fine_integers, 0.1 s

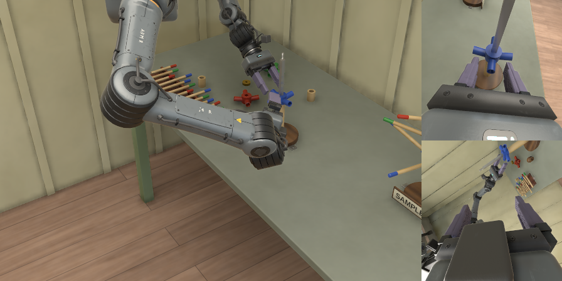R 309 -307 332, 11 98 -18, -33 -14 -93, 94. L 370 86 173, 43 -71 -56, -86 -52 0, 52. Base. Camera 167 -1527 1156, 0 80 -59, 100 -2 -3
30861,-30744,33183,-17137,3762,1547,9400,36965,8592,17276,21118,-11930,11312,5235,0,0,0

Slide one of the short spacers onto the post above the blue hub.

30859,-30717,33198,-17136,3763,1547,9400,36253,10008,19268,21195,-11745,11484,5235,4,3,0
